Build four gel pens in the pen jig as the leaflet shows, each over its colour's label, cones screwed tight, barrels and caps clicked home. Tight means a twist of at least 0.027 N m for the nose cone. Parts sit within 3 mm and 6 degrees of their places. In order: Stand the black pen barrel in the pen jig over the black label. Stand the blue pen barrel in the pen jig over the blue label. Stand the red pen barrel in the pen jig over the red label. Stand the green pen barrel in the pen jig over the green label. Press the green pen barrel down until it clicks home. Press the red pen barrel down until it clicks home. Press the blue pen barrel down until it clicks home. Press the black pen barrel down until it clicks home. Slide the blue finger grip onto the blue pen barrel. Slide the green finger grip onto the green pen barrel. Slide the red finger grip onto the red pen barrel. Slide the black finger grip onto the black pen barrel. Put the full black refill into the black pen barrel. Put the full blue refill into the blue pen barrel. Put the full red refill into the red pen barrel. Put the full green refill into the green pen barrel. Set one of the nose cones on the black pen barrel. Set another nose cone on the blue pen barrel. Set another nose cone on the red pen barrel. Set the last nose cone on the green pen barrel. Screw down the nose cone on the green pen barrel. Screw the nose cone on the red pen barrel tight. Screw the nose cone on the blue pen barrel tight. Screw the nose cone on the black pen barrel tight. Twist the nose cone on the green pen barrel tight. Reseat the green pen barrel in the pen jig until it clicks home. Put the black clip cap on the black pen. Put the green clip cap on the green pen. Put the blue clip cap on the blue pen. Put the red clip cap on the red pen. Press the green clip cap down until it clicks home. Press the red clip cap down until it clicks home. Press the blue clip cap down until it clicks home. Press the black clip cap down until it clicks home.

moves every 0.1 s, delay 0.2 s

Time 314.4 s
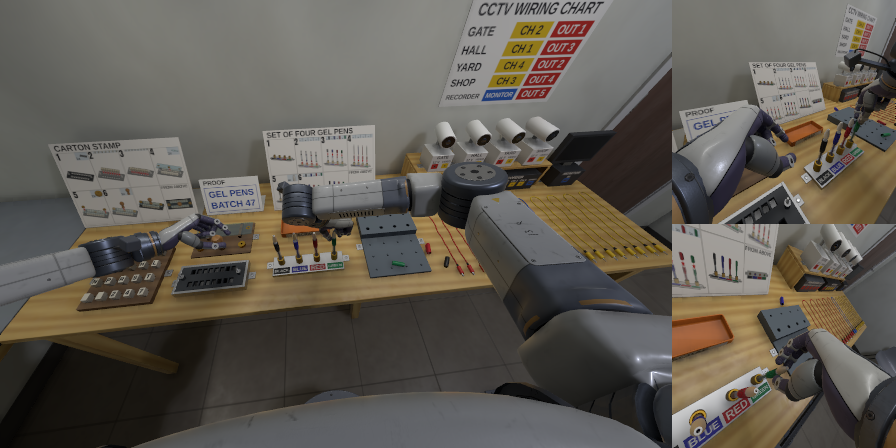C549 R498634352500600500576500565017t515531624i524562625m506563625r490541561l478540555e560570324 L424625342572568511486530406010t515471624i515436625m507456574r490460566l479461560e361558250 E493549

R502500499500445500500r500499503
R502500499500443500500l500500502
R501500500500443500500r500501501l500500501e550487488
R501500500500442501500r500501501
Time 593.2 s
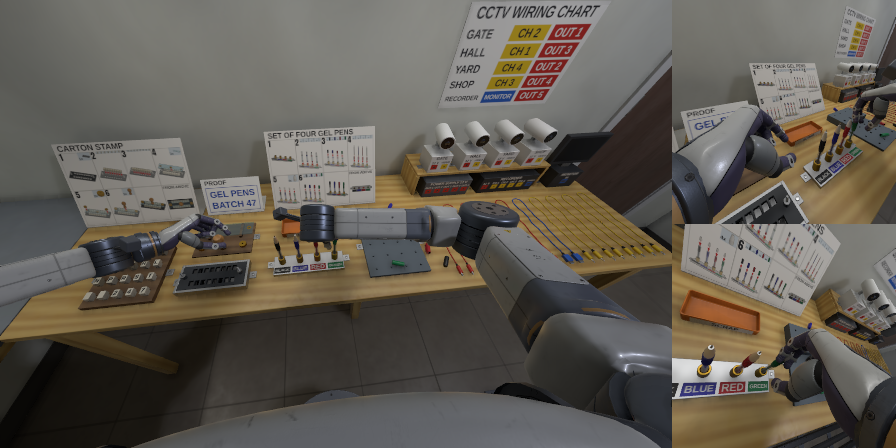C548 R497636349501600502535498594024t515527625i524567626m506565625r490540566l478539560e571589320 L424625343572568512487531406010t515471624i515436625m507456574r490460566l479461560e361558252 E493549

R505500514
R504500511i493526500m513531502e500495502
R503499509i493524500
R503499508i492522500
R503499508i492519500m512525501
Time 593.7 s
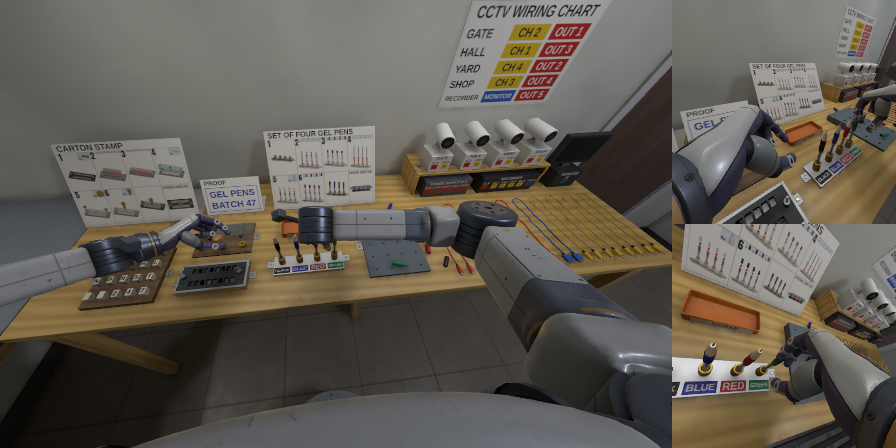C548 R496636347501600502535497594028t515527625i525571626m506569626r490540566l478539560e570589320 L424625342572568512487531406010t515471624i515436625m507456574r490460566l479461560e361558251 E493549

R503497509i492515500
R504495510i492512500m511521502
R504493511i492509500m511519502
R504491511i492507499m510518501
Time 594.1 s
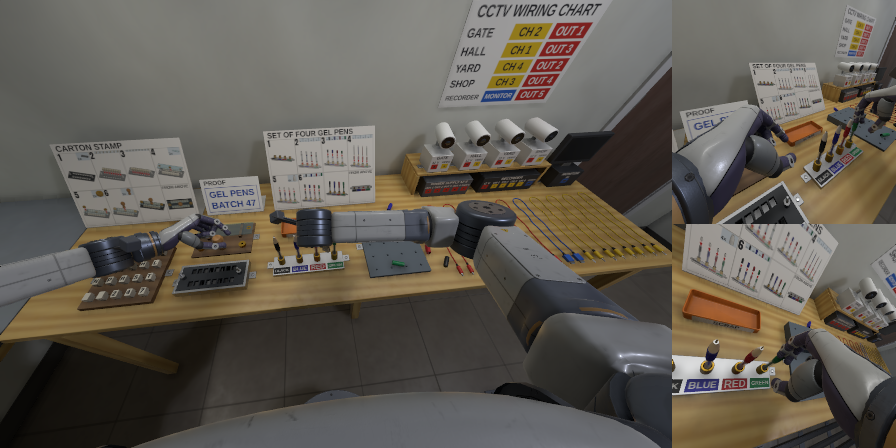C549 R496635346501600502536497593033t515527625i525576627m507573626r490540566l478539560e570588319 L424625342572568511486530406010t515471624i515436625m507456574r490460566l479461560e361558251 E493549

R503489511i492505499m510516501
R503488511i492504499m509515501
Ri492502499m509514501
Ri493502500m508513501
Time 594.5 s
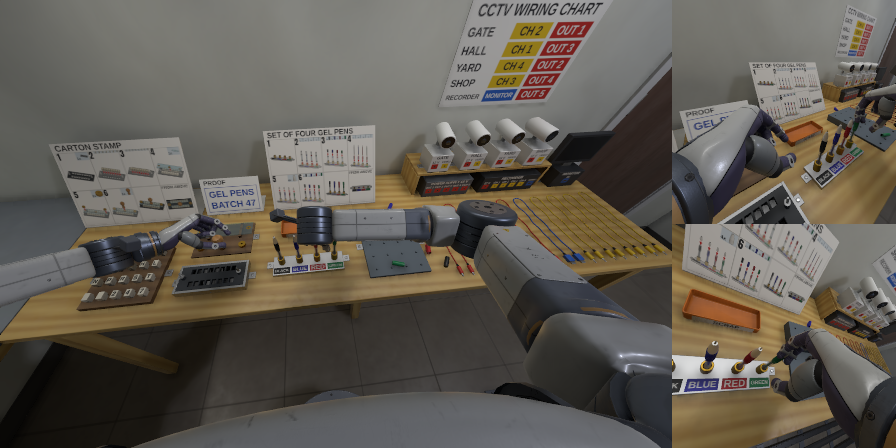C549 R496634345501600501536499593031t515527625i525574627m507572627r490540566l478539560e570588319 L424625342572568511486530406010t515471624i515436625m507456574r490460566l479461560e361558250 E493549

Ri493501500m508512501
Ri493500500m507512501
Ri493500499m507511501
Ri493500499m507511501
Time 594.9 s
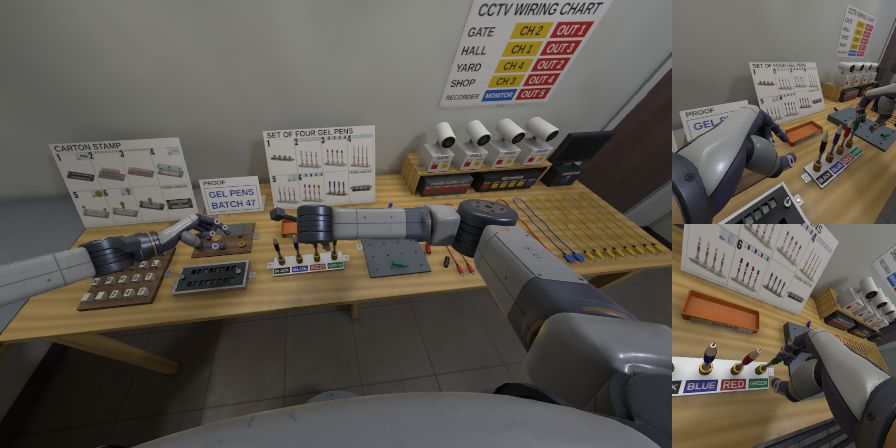C549 R496634346501600501536499593029t515527625i524572627m507571627r490540566l478539560e570588319 L424625342572568511486530406010t515471624i515436625m507456574r490460566l479461560e361558250 E493549

R502493507i495502499m506511501
Ri496503500m505511502
Rm505510501
Ri498506501m505509501
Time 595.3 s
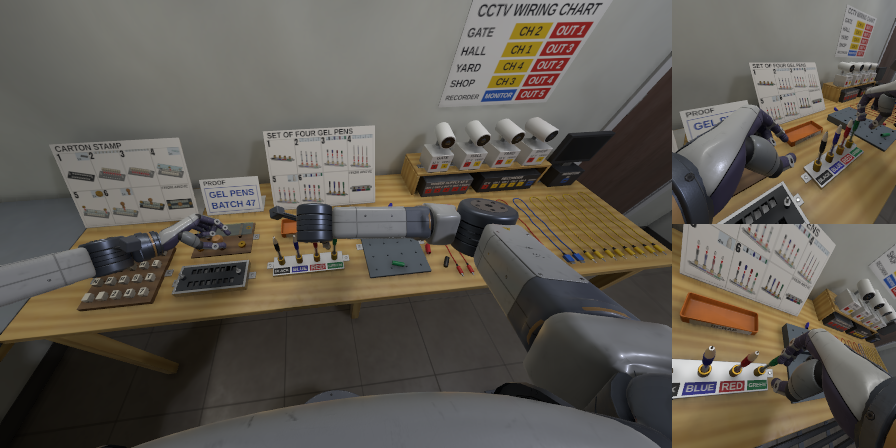C549 R496632346501600503536497593024t515527625i520564624m508569626r490540566l478539560e570587319 L424625342572568511486530406010t515471624i515436625m507456574r490460566l479461560e361558250 E493549

Ri500507501
R500499504i500508502m503509502
R498499500i501509502m502508502
R497498497i501509502
